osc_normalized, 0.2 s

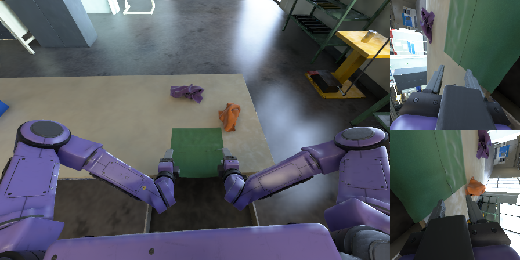R 402 -149 878, 85 -2 -53, 53 -1 85, 52. L 408 89 877, 86 -2 -52, -52 1 -86, 52. Base. Head -3 54. Camera 123 -4 1475, 58 -3 -81, -5 -100 0

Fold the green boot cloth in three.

[-0.240, 0.004, -0.044, 0.003, -0.162, -0.002, -0.11, -0.237, 0.008, -0.043, -0.007, -0.169, 0.000, -0.11, 0.000, 0.000, 0.000, 0.000, 0.000]
